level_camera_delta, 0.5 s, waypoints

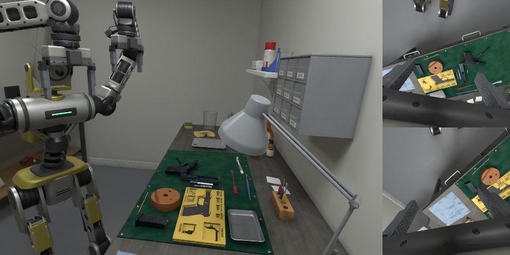R -331 92 649, 0 100 0, 61 0 79, 110. L -249 32 941, 0 100 0, 61 0 79, 110. Base. Camera 1401, 1 27 96, 100 -4 0

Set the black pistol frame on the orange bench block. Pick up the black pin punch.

R500500501 L500499500 B500500660
